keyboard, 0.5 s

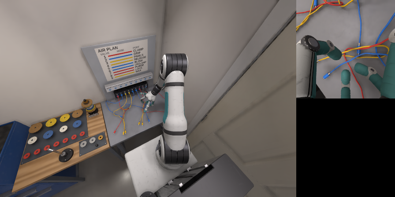R -31 768 583, -54 83 -12, 81 55 18, 33, tips 0 -24 133, 113 -37 129, 14 20 132, -14 20 133, -112 -36 130. Base. Camera 880, 0 77 64, 100 0 0

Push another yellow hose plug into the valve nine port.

> a5 f19 s74 i8 q44 l7
